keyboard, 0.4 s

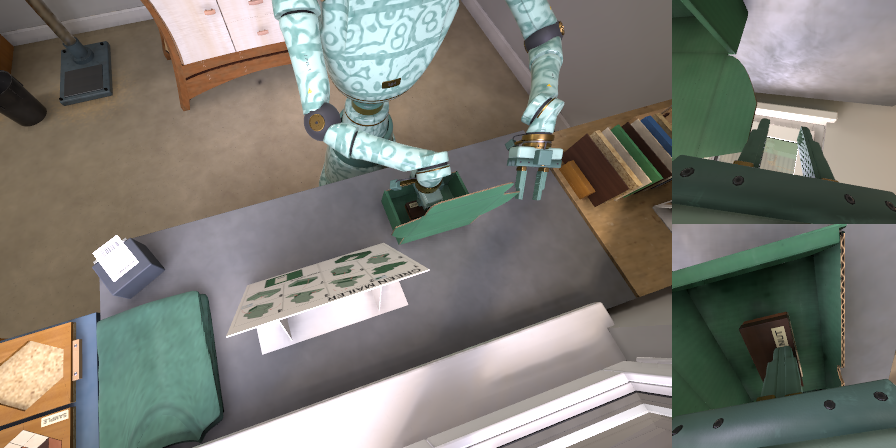R 261 820 400, 14 99 3, -29 1 96, 0. L 508 703 363, -5 53 -85, 100 0 -6, 36. Base. Camera 872, 0 93 37, 100 0 0

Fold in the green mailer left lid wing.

L> f1 s1
